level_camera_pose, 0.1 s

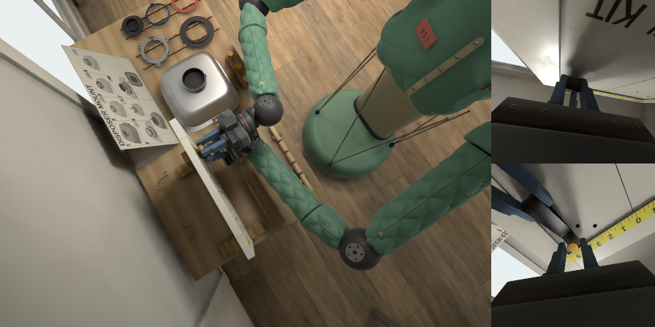R -126 875 184, -86 -1 -51, 47 -41 -78, 27. L -129 961 183, -61 -71 -36, 51 0 -86, 25. Base. Camera 1261, -1 99 16, 100 1 0
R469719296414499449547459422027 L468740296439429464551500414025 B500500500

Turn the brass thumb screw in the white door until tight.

R469719296414500449551503414027 L468740296439429464551500414000
